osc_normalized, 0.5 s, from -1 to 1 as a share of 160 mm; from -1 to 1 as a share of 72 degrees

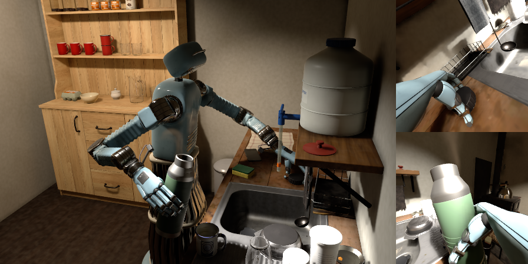R 215 -527 168, 51 38 -77, 65 -75 7, 92, tips 16 32 128, 25 140 128, 6 141 128, -12 138 122, -27 149 107. L 599 20 18, 0 0 -100, -95 30 0, 74, tips 16 -44 128, 25 -135 128, 6 -135 127, -11 -131 122, -28 -133 106. Camera 615 -1447 795, -30 89 -35, 95 30 -3

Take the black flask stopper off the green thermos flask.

[0.170, 0.300, 0.051, 0.066, -0.105, 0.147, -0.42, 0.000, 0.000, 0.000, 0.000, 0.000, 0.000, 0.000, 0.000, 0.000, 0.000, 0.000, 0.000, 0.000, 0.000, 0.000, 0.000, 0.000, 0.000, 0.000, 0.000, 0.000, -0.05, -0.001, -0.008, -0.001, -0.001, 0.016, 0.001, 0.000, 0.018, 0.000, 0.000, 0.014, 0.000, 0.000, 0.012, 0.000]
